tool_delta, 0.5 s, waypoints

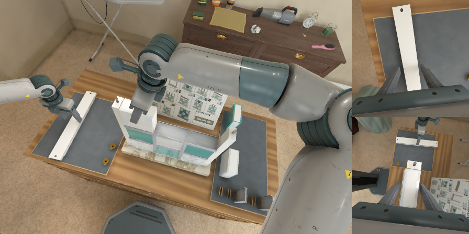R -77 492 290, -27 96 7, 25 0 97, 66. L -459 816 416, 0 100 0, 98 0 -19, 69. Base. Camera 878, 9 87 48, 100 -10 0

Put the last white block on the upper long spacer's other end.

R464501423498498514500 L500500500 B500500500
